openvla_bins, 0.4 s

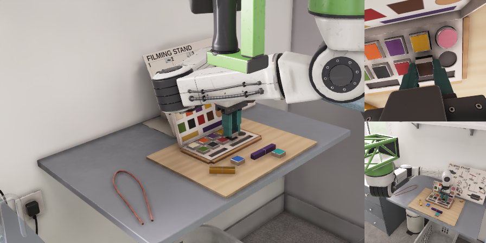R 154 26 1370, 5 92 38, 73 -29 62, 28. Base. Camera 609, -5 -92 -39

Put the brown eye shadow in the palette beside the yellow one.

128 132 130 128 128 128 66 128 128 128
